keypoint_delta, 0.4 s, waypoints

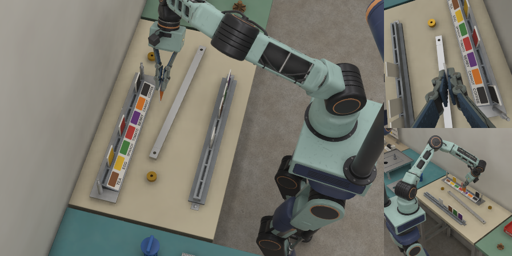R -46 1574 1112, -11 87 -48, -97 1 24, 3. Base. Camera 2585, 2 85 52, 100 -3 0

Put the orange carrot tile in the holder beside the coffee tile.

R410506531491501501500500499 B500500500
